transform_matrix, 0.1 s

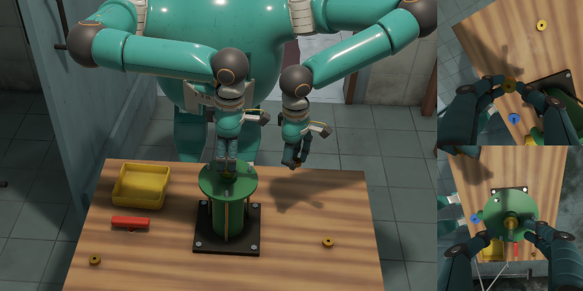R 501 11 243, 0 -1 -100, 99 -11 0, 46, tips 0 -32 146, 12 31 147, -12 31 147. L 422 176 153, -2 8 -100, 85 -53 -6, 14, tips 0 16 144, 12 -16 146, -12 -15 145. Base. Camera 1347 -26 1049, -74 1 -67, 3 100 -1
right matrix: 0.112 0.994 0.003 0.501 0.994 -0.112 -0.010 0.011 -0.009 0.004 -1.000 0.243; gripper: 0.046; thumb: 0.000 -0.032 0.146; index: 0.012 0.031 0.147; middle: -0.012 0.031 0.147
left matrix: 0.533 0.846 -0.016 0.422 0.844 -0.530 0.084 0.176 0.063 -0.059 -0.996 0.153; gripper: 0.014; thumb: 0.000 0.016 0.144; index: 0.012 -0.016 0.146; middle: -0.012 -0.015 0.145
base: 0.000 0.000 0.000

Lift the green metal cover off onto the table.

right matrix: 0.112 0.994 0.005 0.501 0.994 -0.112 -0.005 0.010 -0.004 0.006 -1.000 0.212; index: 0.012 0.032 0.146
left matrix: 0.838 0.545 -0.032 0.405 0.544 -0.830 0.123 0.197 0.040 -0.120 -0.992 0.104; gripper: 0.001; thumb: 0.000 -0.010 0.130; index: 0.012 0.006 0.136; middle: -0.012 0.005 0.136
